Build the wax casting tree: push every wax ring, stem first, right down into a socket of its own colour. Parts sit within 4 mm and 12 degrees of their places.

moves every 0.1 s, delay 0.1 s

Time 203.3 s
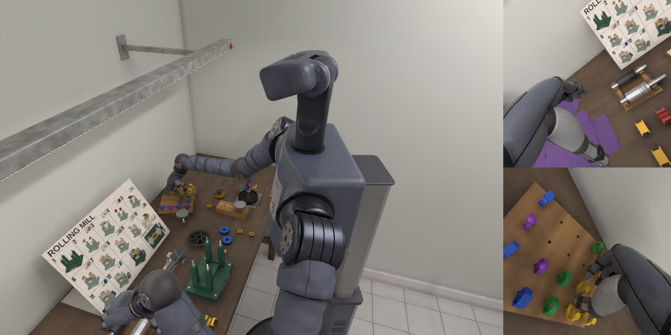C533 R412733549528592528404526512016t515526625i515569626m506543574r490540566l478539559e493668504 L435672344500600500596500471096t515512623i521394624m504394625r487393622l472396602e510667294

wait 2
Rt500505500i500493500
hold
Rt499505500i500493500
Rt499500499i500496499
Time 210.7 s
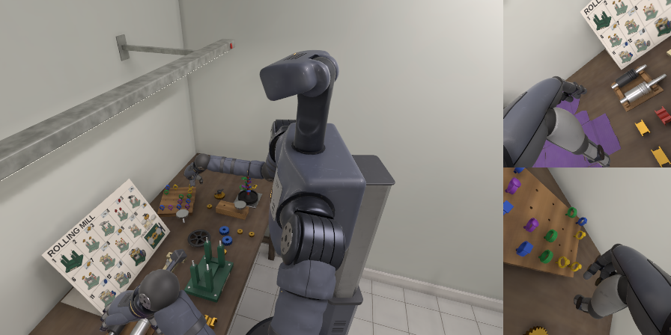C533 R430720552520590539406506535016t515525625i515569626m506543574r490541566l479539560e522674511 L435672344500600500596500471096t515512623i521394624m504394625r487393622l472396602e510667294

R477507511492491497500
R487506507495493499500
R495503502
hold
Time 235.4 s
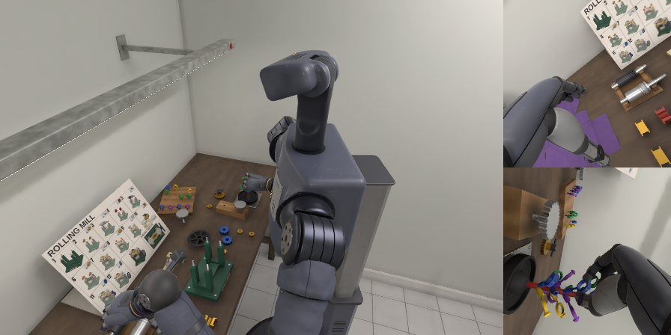C533 R499711537473541587404485477009t515531624i516564625m507544567r490541559l479541554e591665452 L435673344500600500596500471096t515512623i521394624m504394625r487393622l472396602e510667294

Re499501503
hold
hold
R500500501
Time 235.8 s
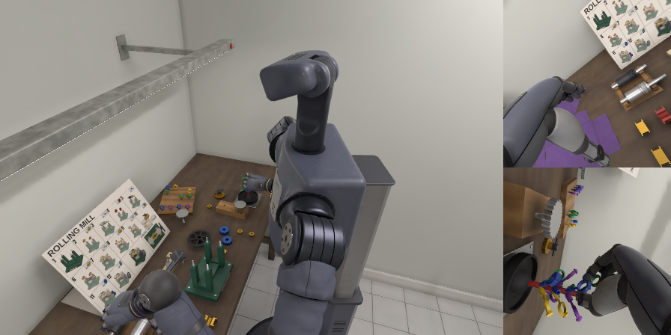C533 R499712538473541587404485477009t515531624i516564625m507544567r490541559l479541554e590665453 L435673344500600500596500471096t515512623i521394624m504394625r487393622l472396602e510667294

Rt501504499i500496499
Rt500501500i500499500
Rt500499500i500501500
Rt500498500i500502500
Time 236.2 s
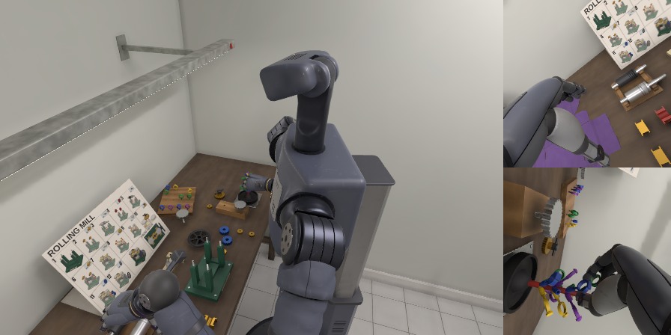C533 R499712538473541587404485477009t515530624i515565625m507544567r490541559l479541554e590665454 L435673344500600500596500471096t515512623i521394624m504394625r487393622l472396602e510667294

Rt500497500i500502500
Ri500502500
Rt500497500i500501500m500500502r500500501l500500501
Rm500499503r500500502
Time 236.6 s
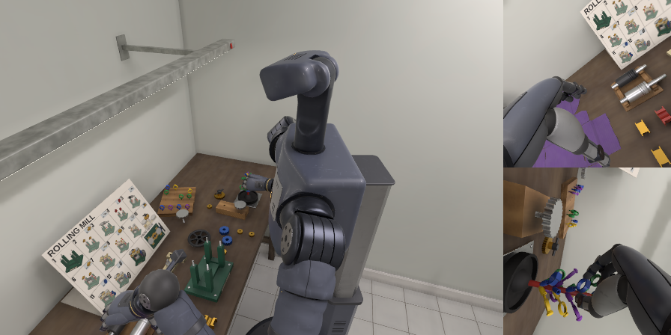C533 R499712538473541587404485477013t514528624i515567625m507544567r490541559l479541554e590665454 L435672344500600500596500471096t515512623i521394624m504394625r487393622l472396602e510667294

R500500499i500501500m500499505l500500502
R501499496m499499505r500500502
R502497493r500500502l500500502
R502494492496502497500
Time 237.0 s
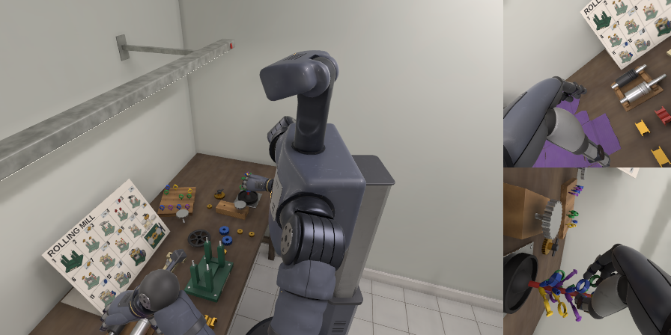C533 R499712537473541587404485477015t514526624i515568625m506543572r490541562l478541556e590665453 L435672344500600500596500471096t515512623i521394624m504394625r487393622l472396602e510667294

R502494491492503495500m500501501r500500502l500500502
R500494490490503494500r500500502
R497494489489504493500
R489496490489504493500m500500501r500500502l500499501
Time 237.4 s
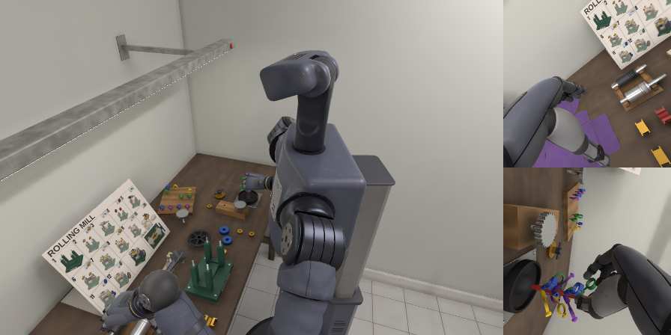C533 R499710533480553582402490483015t514526624i516569625m506544574r490541564l478541558e597658461 L435672344500600500596500471096t515512623i521394624m504394625r487393622l472396602e510667294

R481499491490504494500
R474502493490504493500r500499501
R469503496489503493500l501499501
R462504500489503493500
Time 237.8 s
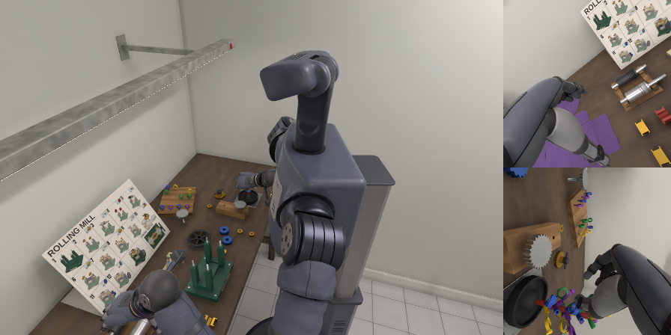C533 R491710529491567574401498489015t514526624i516569625m506543574r490540566l478540559e596654481 L435673344500600500596500471096t515512623i521394624m504394625r487393622l472396602e510667294

R456505503490504493500
R451506507490504493500
R449506511489504493500
R447506513489504493500
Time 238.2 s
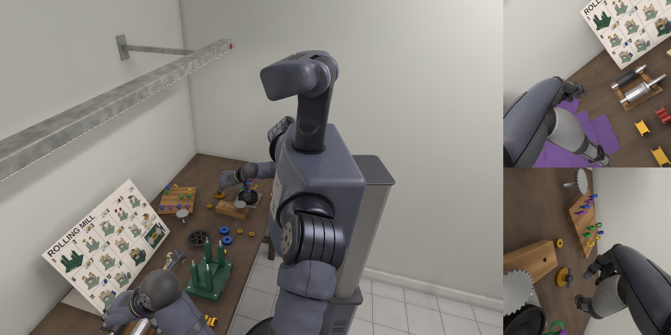C533 R472713531502578563400507495015t514526624i516569625m506543574r490540566l479539560e577662503 L435672344500600500596500471096t515512623i521394624m504394625r487393622l472396602e510667294

R447506514489503494500
R447506513489503494500
R447506511489504493500
R446506509489504494500
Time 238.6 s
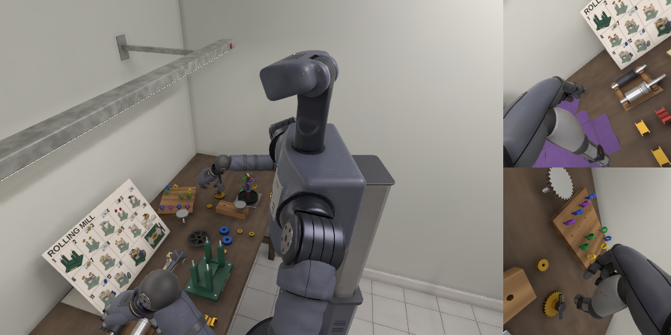C533 R449716536514586549401517498015t514526624i516569625m506543574r490540566l479539560e549667516 L435672345500600500596500471096t515512623i521394624m504394625r487393622l472396602e510667294

R446507508489504494500
R445507505489503494500
R446507503489503494500
R451507501489504494500
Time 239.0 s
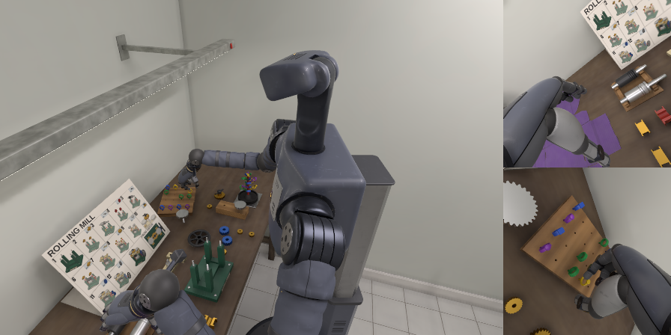C533 R426720539526591533404527500015t514526624i516569625m506543574r490540566l479539560e520668517 L435672344500600500596500471096t515512623i521394624m504394625r487393622l472396602e510667294

R458507499490504494500
R469507498492503495500
R480507498493502497500
R490505499496501499500
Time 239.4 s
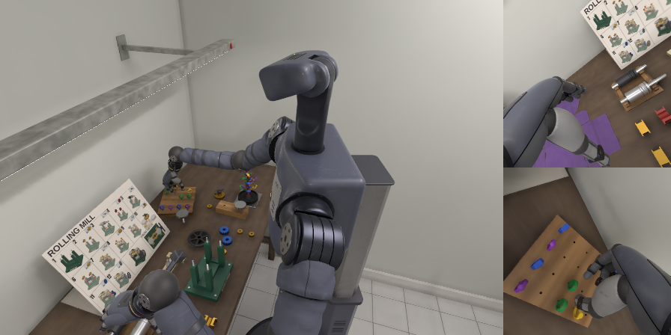C533 R410723538536592518407536500015t514526624i516569625m506543574r490540566l479539560e493663511 L434673344500600500596500471096t515512623i521394624m504394625r487393622l472396602e510667294

hold
hold
hold
R504507502
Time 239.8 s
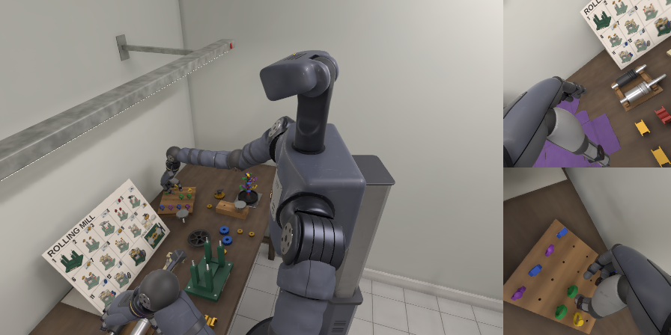C533 R409724538536592515407537500015t514526624i516569625m506543574r490540566l479539560e488661509 L435672344500600500596500471096t515512623i521394624m504394625r487393622l472396602e510667294

R506515503501499500500
R507518503
R507516503500499500500
R505512502
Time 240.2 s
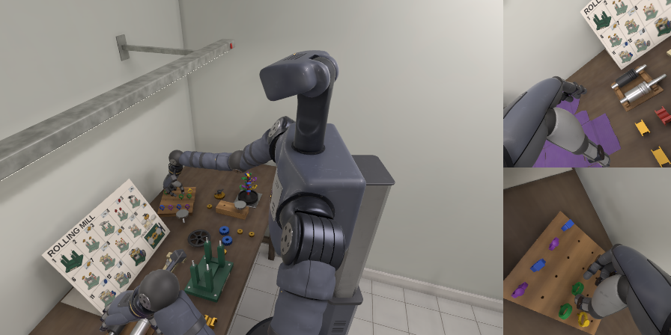C533 R411730539536592517407537499015t514526624i516569625m506543574r490540566l479539560e490663508 L435673344500600500596500471096t515512623i521394624m504394625r487393622l472396602e510667294

R503507501
R501503500
hold
hold
